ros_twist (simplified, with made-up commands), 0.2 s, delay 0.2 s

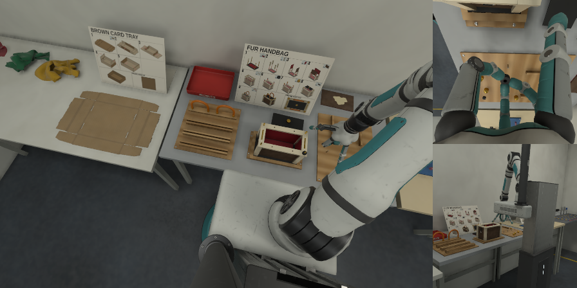R 462 -215 125, 0 -1 -100, 63 -78 1, 13, tips 0 -14 132, 100 -33 140, 9 12 132, -8 11 132, -98 -32 141. Base. Camera -1 199 938, 38 9 -92, 24 -97 0

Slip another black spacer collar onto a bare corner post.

twist: {linear: {x: 0.032, y: 0.192, z: 0.082}, angular: {x: 0.00, y: 0.01, z: 0.08}}
gripper: {position: 0.000}
thumb: {thumb_x: 0.000, thumb_y: 0.000, thumb_z: 0.000}
index: {index_x: 0.000, index_y: 0.000, index_z: 0.000}
middle: {middle_x: 0.000, middle_y: 0.000, middle_z: 0.000}
ring: {ring_x: 0.000, ring_y: 0.000, ring_z: 0.000}
little: {little_x: 0.000, little_y: 0.000, little_z: 0.000}
cmd_vel: {linear: {x: 0.000, y: 0.000}, angular: {z: 0.00}}
